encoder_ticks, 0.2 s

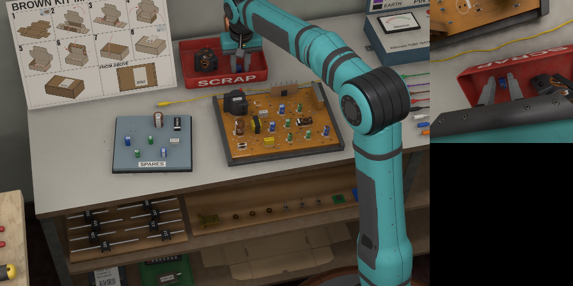R joints -20 15 94 0 71 20, 752 247 836, 0 0 -100, 0 100 0, 26. Camera -687 559 2287, 62 -10 -77, -16 -99 1
1825,2220,3120,2048,2851,2274,26

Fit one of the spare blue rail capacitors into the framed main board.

1802,2206,3099,2048,2888,2245,26
